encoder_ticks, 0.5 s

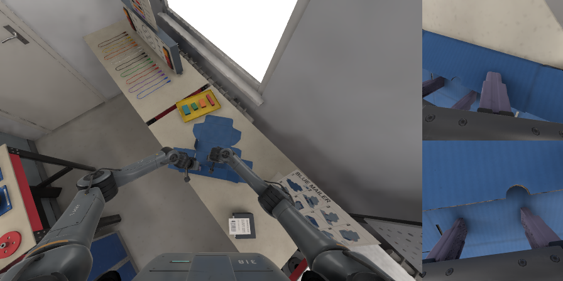R joints 24 2 -49 51 -31 -59 83, 438 -31 16, 8 -1 -100, 16 99 0, 86. L joints 40 29 -86 74 -43 -13 107, 379 80 49, -3 -38 -92, 18 91 -38, 0. Torso joints 710. Base. Head 0 69. Camera 216 0 967, 36 0 -93, 0 -100 0
2318,2073,1492,2627,1692,1375,2998,86,2499,2375,1069,2890,1563,1895,3263,0,710,0,0,2048,2048,2830

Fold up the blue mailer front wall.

2314,2073,1477,2611,1706,1393,2991,86,2495,2344,1065,2827,1584,1910,3238,0,707,0,0,2048,2047,2830
